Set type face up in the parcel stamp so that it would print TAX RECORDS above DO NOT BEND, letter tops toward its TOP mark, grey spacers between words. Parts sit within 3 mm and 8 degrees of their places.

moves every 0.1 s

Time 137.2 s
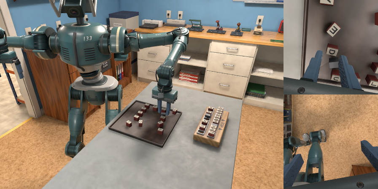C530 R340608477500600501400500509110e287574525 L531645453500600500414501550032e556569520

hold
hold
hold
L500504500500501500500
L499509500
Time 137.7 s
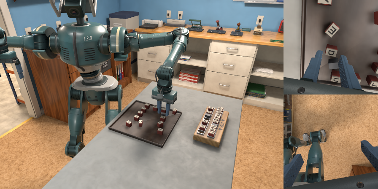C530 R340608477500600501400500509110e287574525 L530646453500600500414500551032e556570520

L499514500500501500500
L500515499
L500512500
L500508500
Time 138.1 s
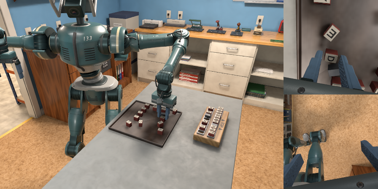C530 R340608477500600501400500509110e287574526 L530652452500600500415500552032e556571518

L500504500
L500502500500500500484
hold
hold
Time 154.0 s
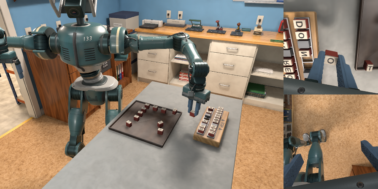C530 R340608477500600501400500509110e287575525 L566636440500600500423500564023e556575514

L541505497500482499500
L526505498500489499500
L514503498500494499500
hold
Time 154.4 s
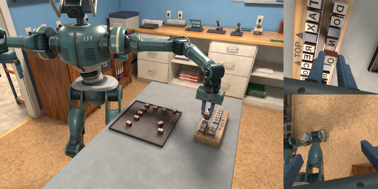C530 R340608477500600501400500509110e287575525 L579638439500600500412500548023e556579510

hold
L500500500
hold
L500501500
L500507500
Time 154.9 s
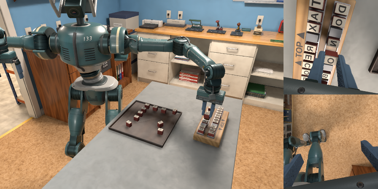C530 R340608477500600501400500509110e287575525 L579638439500600500412500548023e556579510

L499514500
L499516500
L500513499
L500510500
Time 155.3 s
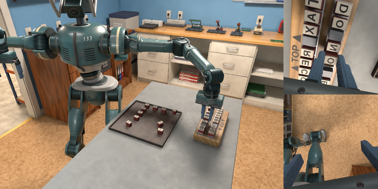C530 R340608477500600501400500509110e287575525 L579644439500600500412500548023e555580509

L500508500
hold
hold
hold
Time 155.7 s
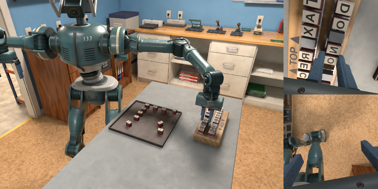C530 R340608477500600501400500509110e287575525 L579646439500600500412500548023e555580509

L500501500500500500510
L500501500500500500509
hold
hold
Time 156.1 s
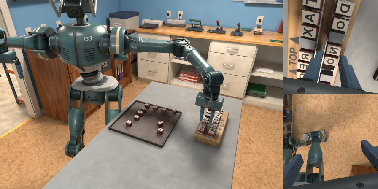C530 R340608477500600501400500509110e287575525 L579646439500600500412500548032e555580509

L500498500
L500493500
L500488500
L498484501500502500500
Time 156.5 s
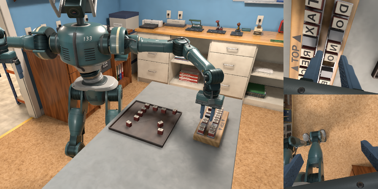C530 R340608477500600501400500509110e287575525 L579643439500600500412500548032e555580509

L495484504500507500500
L489489510500517501500
L482495518500527501500
L475499524500537501500e500475526
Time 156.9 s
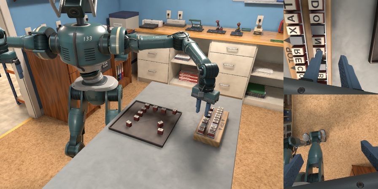C530 R340608477500600501400500509110e287575525 L573639444500600500430500572032e556573515

L470500528500544501500e498474529
L467500531500548501500e496474529
L467500532501548501500e495477527
L468500530501548501500
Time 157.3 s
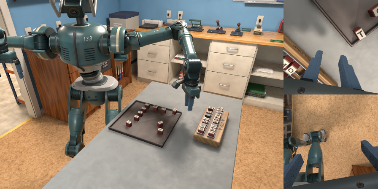C530 R340608477500600501400500509110e287575525 L559639457501600500493500600032e554563527

L469503529500547501500
L472510526500541501500
L477516522501534501500
L486515514501522501500
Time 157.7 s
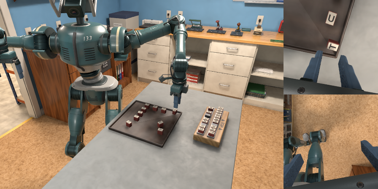C530 R340608477500600501400500508110e287574525 L548644467500600500547500588032e552557534

L493510507500511501500
L497505502
hold
hold
L500500500
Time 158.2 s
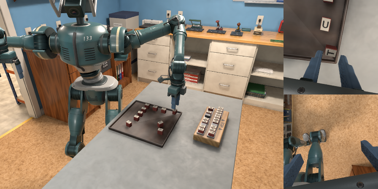C530 R340608477500600501400500509110e287574525 L547646468500600500552500585032e552556535

L500501500
L500505500
L500509500
L500513500
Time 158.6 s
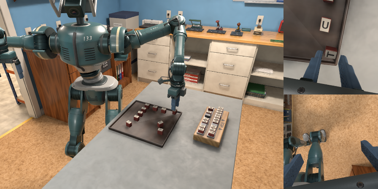C530 R340608477500600501400500509110e287574526 L547648468500600500552500585032e552557534

L500515500
L500513500
L500508500
L500504500
